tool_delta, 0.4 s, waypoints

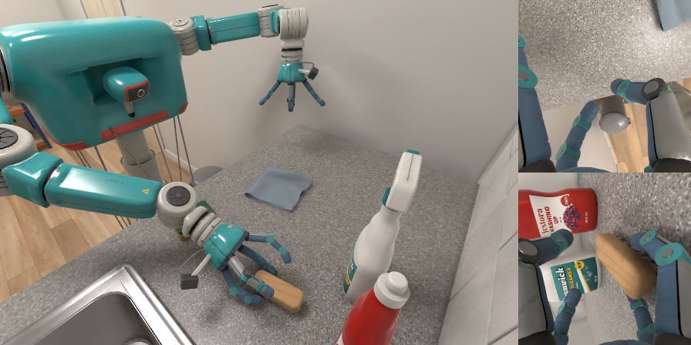R 11 406 224, 79 42 -45, 9 64 76, 76, tips 0 -47 123, 41 0 126, 0 42 126, -46 0 123. L 94 283 710, 5 100 -6, -22 -4 -98, 22, tips 0 17 123, 92 0 112, 0 -18 123, -93 0 111. Camera 454, -1 60 80, 100 2 0

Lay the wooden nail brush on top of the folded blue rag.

R500500500499501500505t500500500i505500498m500505498r500500500 L500500500500500499501i504500496m500500500r497500497
